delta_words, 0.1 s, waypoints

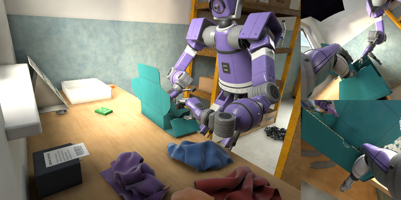R 92 414 977, -17 98 -10, -81 -19 -56, 96, tips 15 -16 121, 21 109 123, 4 112 123, -13 111 119. L 156 325 783, -42 61 67, 32 79 -52, 31, tips 15 -24 125, 21 -70 125, 4 -70 125, -12 -71 122. Base. Camera 1155, 1 33 94, 100 -2 0

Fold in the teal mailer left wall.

R right 2 down 11 away 3 tipaway 1 tipright 2t500500500i501500499m501484504r500500501 L left 1 down 1 tipaway 0 open 1t500500499i500500500m500500500r500499500 B500499500
